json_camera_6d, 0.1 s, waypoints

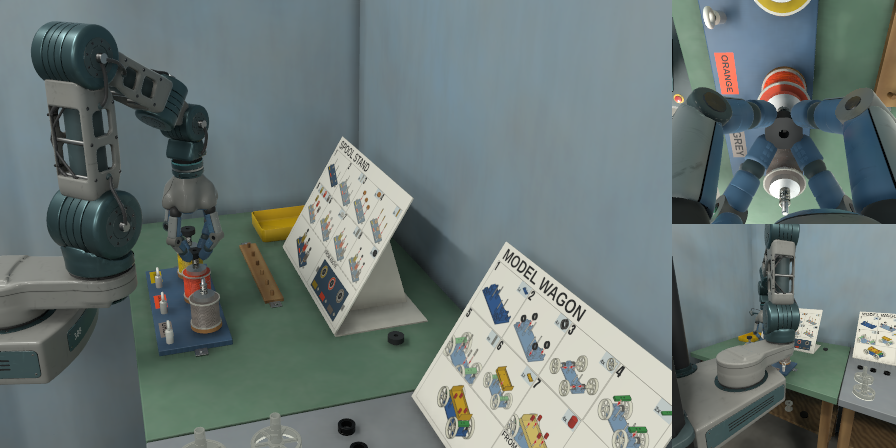R -281 51 1474, 0 92 39, 88 18 -44, 24, tips 0 -22 156, 22 0 156, 0 22 156, -22 0 157. Base. Camera 1544, 0 -92 -39
{"arm": {"position": [-0.281, 0.051, 1.474], "rotation": [0.476, -0.341, 0.811, 0.879, 0.182, -0.440], "gripper": 0.024, "thumb": [0.000, -0.022, 0.156], "index": [0.022, 0.000, 0.156], "middle": [0.000, 0.022, 0.156], "ring": [-0.022, 0.000, 0.157]}, "base": [0.000, 0.000, 0.000]}

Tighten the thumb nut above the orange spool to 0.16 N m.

{"arm": {"position": [-0.281, 0.051, 1.474], "rotation": [0.489, -0.338, 0.804, 0.872, 0.188, -0.452], "gripper": 0.036, "thumb": [0.000, -0.029, 0.156], "index": [0.029, 0.000, 0.157], "middle": [0.000, 0.029, 0.156], "ring": [-0.029, 0.000, 0.157]}, "base": [0.000, 0.000, 0.001]}
